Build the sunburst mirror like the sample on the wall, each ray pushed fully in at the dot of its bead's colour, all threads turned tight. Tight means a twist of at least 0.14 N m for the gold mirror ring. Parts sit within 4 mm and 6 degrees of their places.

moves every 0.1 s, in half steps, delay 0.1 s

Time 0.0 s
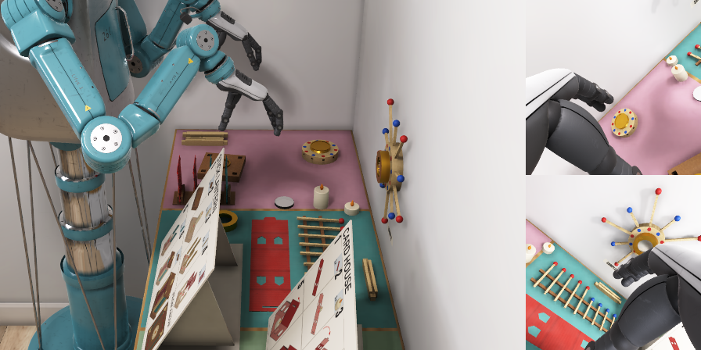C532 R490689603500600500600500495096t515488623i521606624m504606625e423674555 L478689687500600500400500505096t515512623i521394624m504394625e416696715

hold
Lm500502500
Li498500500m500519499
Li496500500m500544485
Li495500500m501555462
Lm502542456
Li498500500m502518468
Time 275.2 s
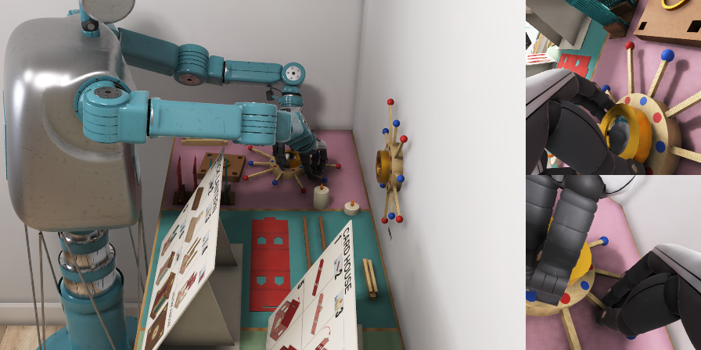C532 R532764678505600503562494578001t515539624i519554625m504554625e493684596 L516759691524597489541500591062t515492624i521415625m503416625e449703717

Rt500499500i500501500m500502500
R502502499500500500500t500498500i500502500m500502500
Rt500498500i500502500m500502500
R503500501t500495500i500506500m500505500
R511492494497502504500t501493500i500508500m500508500
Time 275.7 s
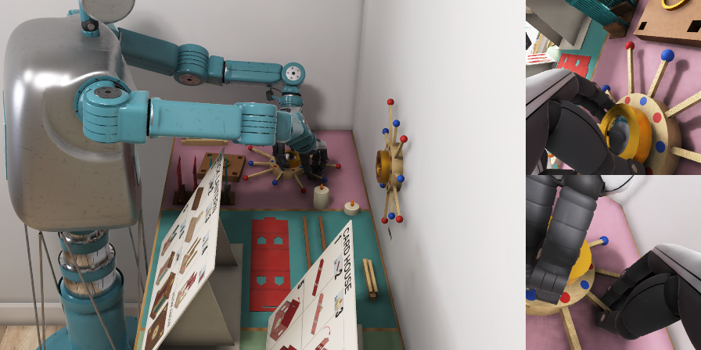C532 R532764678505600504562494578008t514535624i520558626m504558625e493684596 L516759691524597489541500591062t515492624i521415625m503416625e449703717

R521482488495502507500i501506500
R534482479495500507500
R545486473497500506500t500499500
R550496470
R547504477
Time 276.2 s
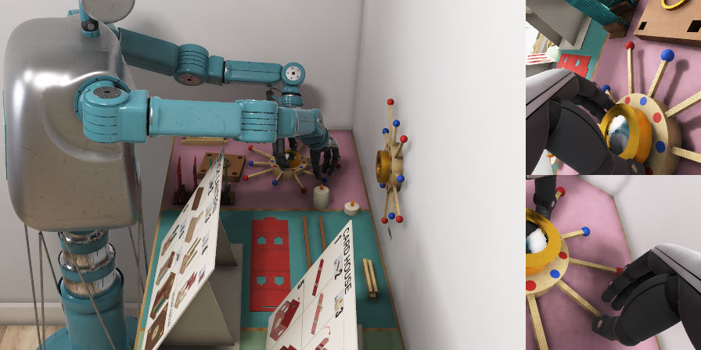C532 R541760672500600501563500578020t515529624i521564626m504565625e493683595 L516759691524597489541500591062t515492624i521415625m503416625e449703717

R537514489
R526520502
R515520507
R511516508
hold
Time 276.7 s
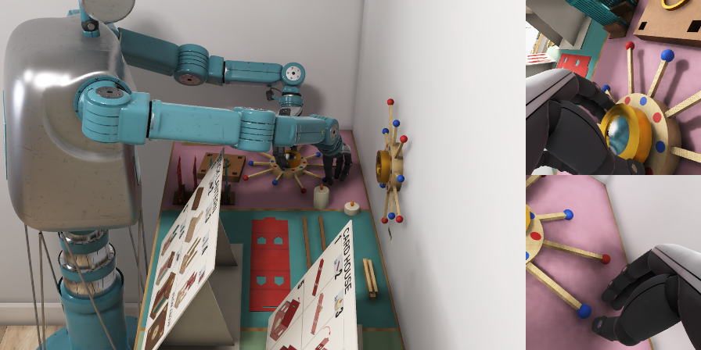C532 R547764671499600501563500578020t515529624i521564626m504565625e491689599 L516759691524597489541500591062t515492624i521415625m503416625e449703717

R504504503
hold
hold
R497502504
R495502507
R491502509
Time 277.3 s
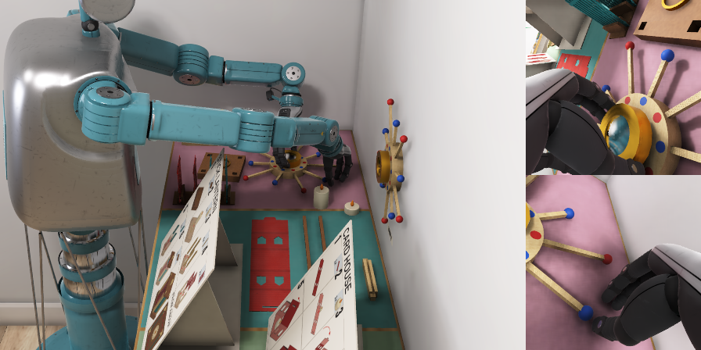C532 R546764672500600501563500578020t515529624i521564626m504565625e491689600 L516759691524597489541500591062t515492624i521415625m503416625e449703717

R490502510 Lt501478498m501509498
R490502510
R487500514
R485500515500500500500t503500500
R482500517t506500500
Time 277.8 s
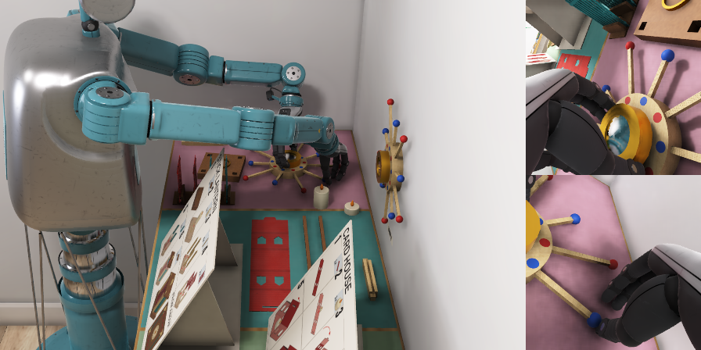C532 R544764674500600500563500578020t509529624i521564626m504565625e491688600 L516759691523597489541500591062t515493624i521415625m504416625e449703717

R481502519e500488512
R481502519t511501501
R480500522t512502501
R479502520t514503500
R479502520t515503500
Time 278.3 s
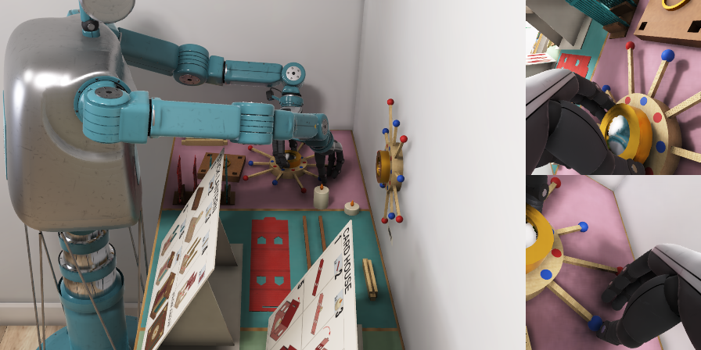C532 R541764676501600500563500578022t509528624i521564626m504565625e491686602 L516759691523597489541500591062t515493624i521415625m504416625e449703717

R481502519t515503500
R485500518t515503500
Rt516503500
Rt517504499
Rt518504499
R489502513t519504499
R505502502t520503499
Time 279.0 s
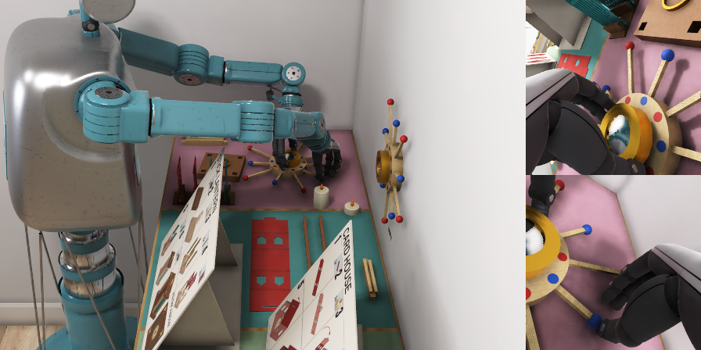C532 R540764677501600500563500578020t510529624i521564626m504565625e491685602 L516759691523597489541500591062t516493625i521415625m504417625e449703717

R521498488t520503499
R525480487
R518458488
R504434486498496501500t504502499
R489426476496492502500t492499501e515440456
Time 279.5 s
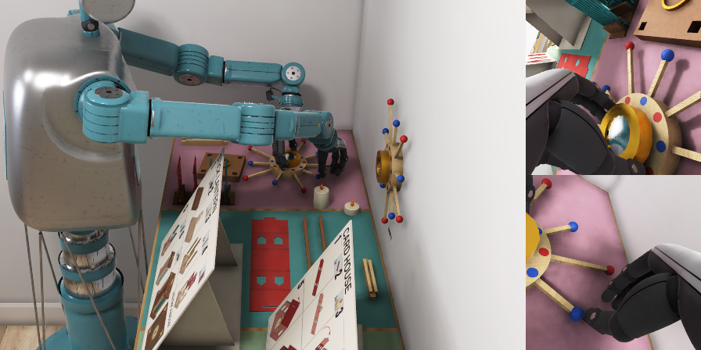C532 R544758674500600500562500578018t530532623i521564626m504565625e493682597 L516759691524597489541500591062t515493624i521415625m504416625e449703717

R473436467497486504500t488497501e514444442
R462456459497482504500t487497501e510458435
R461470462497480504500e504470441 L499518503503504501500
R467476468497482504500 L501518502503510501500
R475482475499488503500 L500520500502512499500
